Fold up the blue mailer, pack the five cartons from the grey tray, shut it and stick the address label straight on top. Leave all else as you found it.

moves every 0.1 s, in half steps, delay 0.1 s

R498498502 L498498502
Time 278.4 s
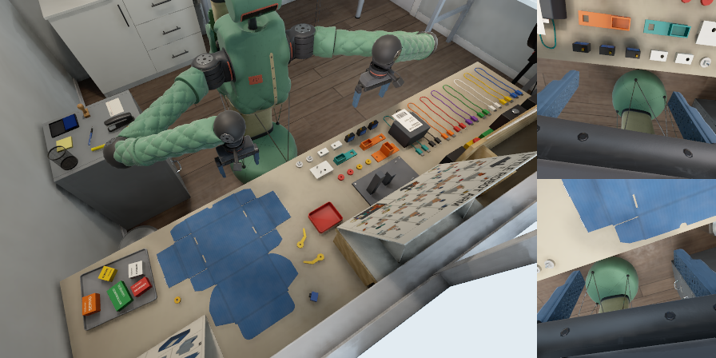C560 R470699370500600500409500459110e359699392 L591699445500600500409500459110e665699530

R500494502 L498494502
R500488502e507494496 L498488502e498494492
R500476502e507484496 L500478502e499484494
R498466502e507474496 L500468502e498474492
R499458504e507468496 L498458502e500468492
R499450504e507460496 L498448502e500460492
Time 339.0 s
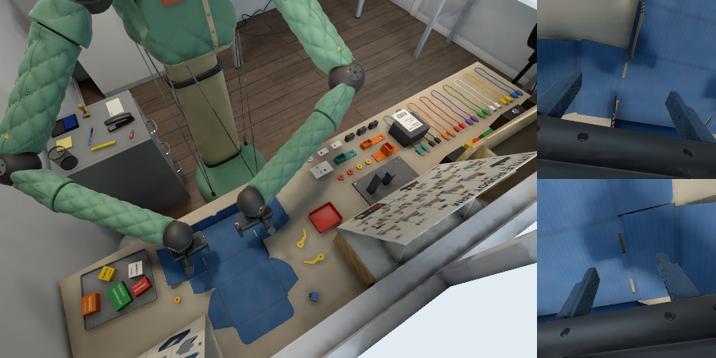C560 R428744309501600500413501450064e314654353 L480740333498600498413498451103e558655430

R456454569502502473460 L500576508
R449478581501502467460 L500566502
R443494591500504465463 L500552502
R443504593501504467500 L500532500
R446516588502504471500 L502522502
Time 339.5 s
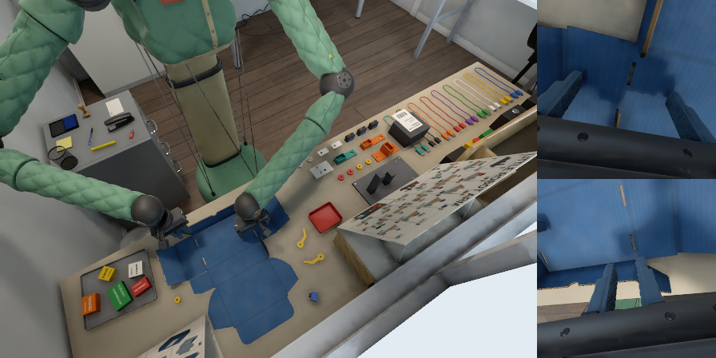C560 R417733326524597499415521452023e289642364 L477757336500600500413500451103e552663431

R453534582502502473500 L503520503
R472556558502502481500e477496524 L503518503
R495578530500502490500e510534508 L503522503e481506490
R512590509 L503524503
R518586500
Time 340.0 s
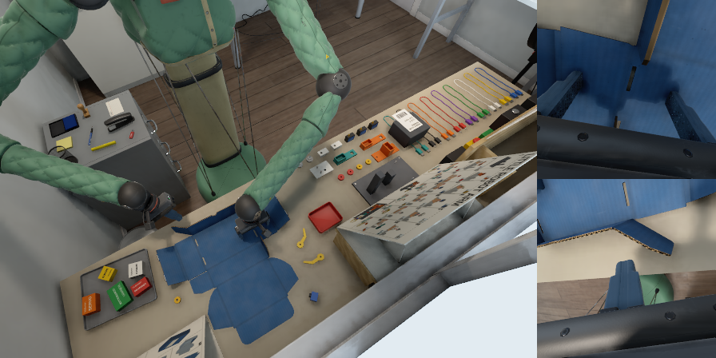C560 R408744343542591499419537455000e278636373 L478760336500600500413500451103e551664431

R514554497
R504518499
R500498500500500500500
hold
hold
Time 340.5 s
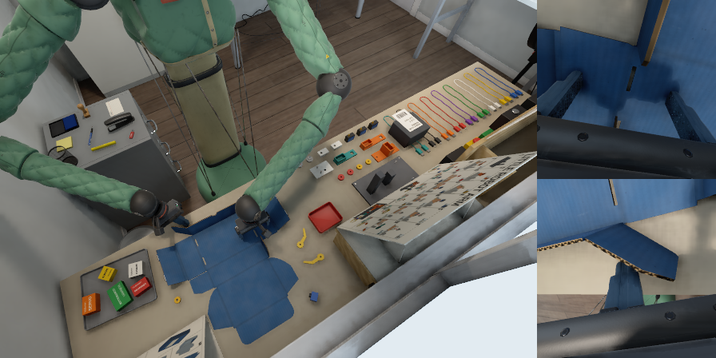C560 R410757342543590499419538455000e282645374 L478760336500600500413500451103e551664431

hold
hold
hold
R502498502
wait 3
R480496482
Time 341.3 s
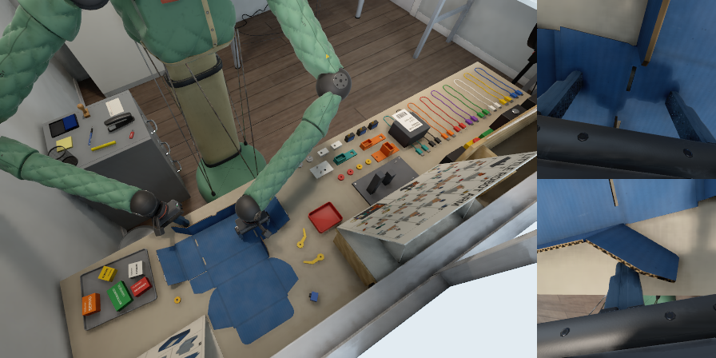C560 R411757342543590500419538455000e282645374 L478760336500600500413500451103e550664431

R459496464500500502500
R457494448
R474496440
R494496436
R512496438502498500500
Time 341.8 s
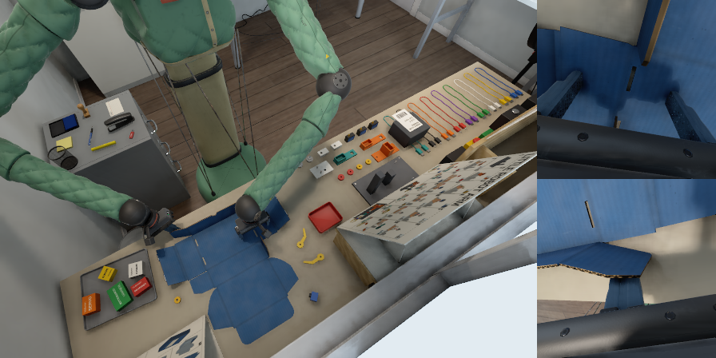C560 R404756334542591500419537455000e281641372 L478760336500600500413500451103e551664431

R531494446507496505500
R543492455514492509500
R555492471519490512500
R562492482524490515500
R566494501526488517500
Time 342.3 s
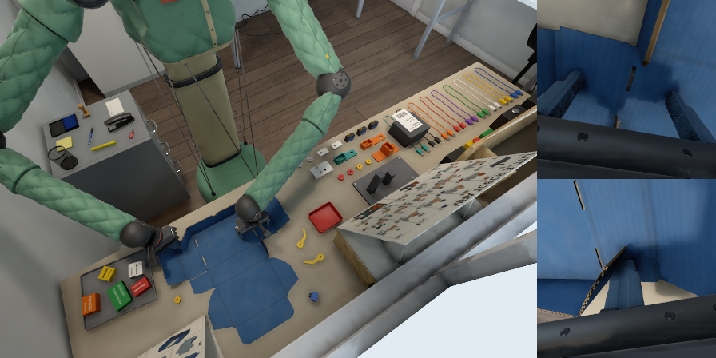C560 R411755319537592510420538454000e291647366 L478760336500600500413500451103e551664431

R565494516526488515500e585538460
R557496536524488515500
R546500551522490514500
R533502564514494507500
R517504564
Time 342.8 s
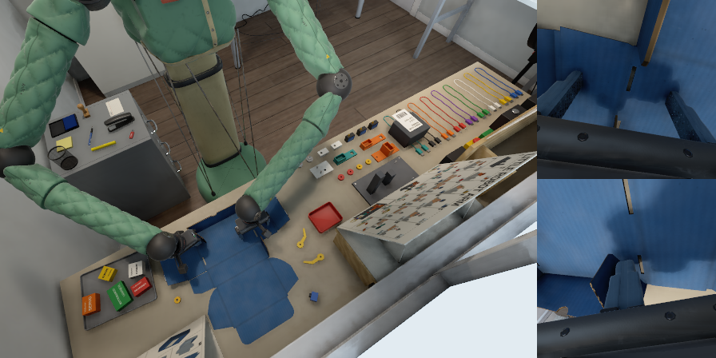C560 R426755324523591534419537454000e309656358 L478760336500600500413500451103e551664431

R507502548
hold
hold
hold
R502498502
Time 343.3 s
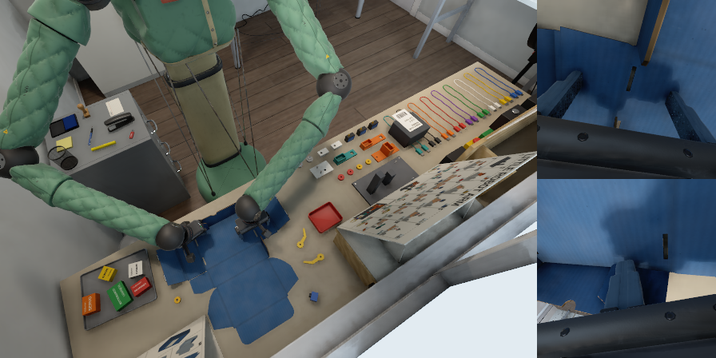C560 R428756333522591536419538455000e309657359 L477760336500600500413500451103e550664431

R502496498
R499492469
R496486439498500500500
R487478425493502497500
R475474426488504494500
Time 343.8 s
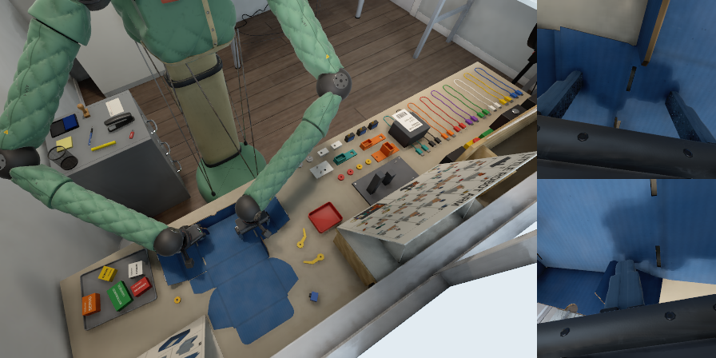C560 R428755327522591536419538455000e311657357 L477760336500600500413500451103e550664431

R463472428481508496500
R467472438476508501500e480470492
R485472442468506513500
R505476448468504522500
R511484467479504517500
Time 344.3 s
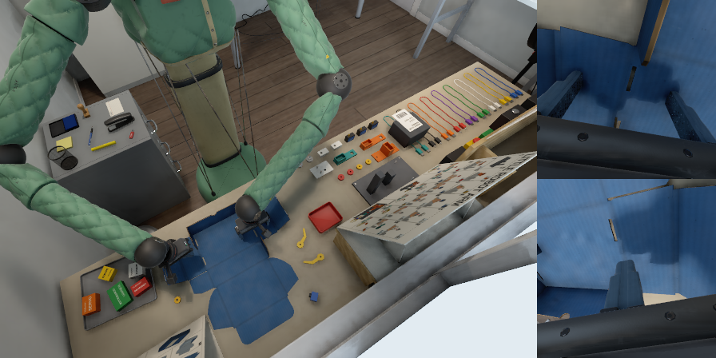C560 R422748308522596518417528453000e306650356 L477760336500600500413500451103e551664431

R506494488492502508500
hold
hold
hold
hold
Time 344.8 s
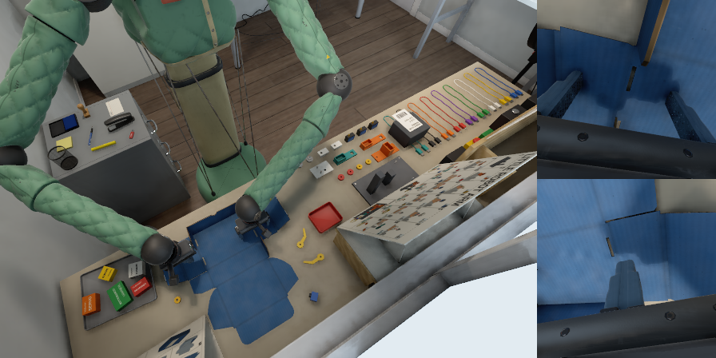C560 R423747304515599509414517452000e309649354 L477760336500600500413500451103e551664431

hold
R501498504
hold
R500498502
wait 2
R514500478497500505540
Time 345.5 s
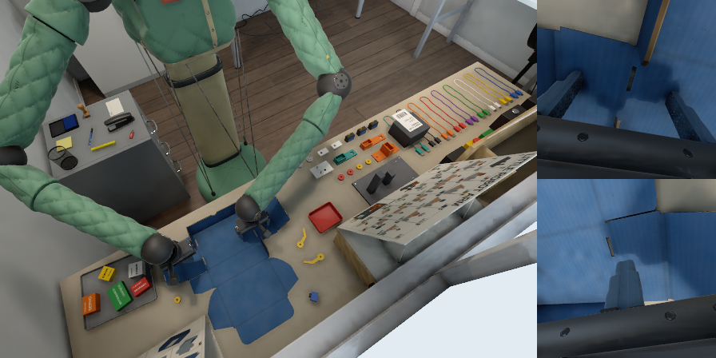C560 R423747304515599509414517452000e309650354 L477760336500600500413500451103e551664431

R524500453494500510540
R534500441493500514540
R528504442491500514540
R527510449491500514540
R520518461494500512537
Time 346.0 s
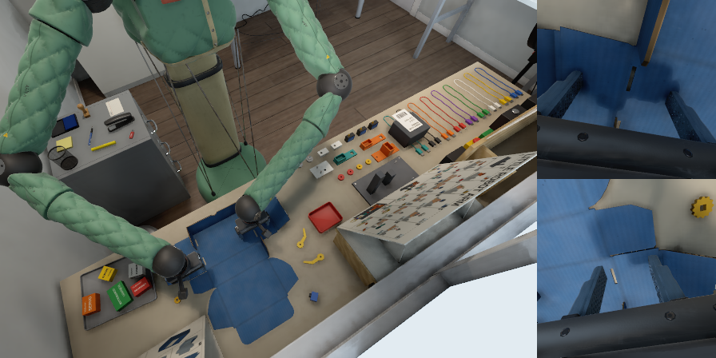C560 R428748293507600504413508451052e320652349 L477760336500600500413500451103e551664431

R513528477495500507500
R504536491
R500524500
hold
hold
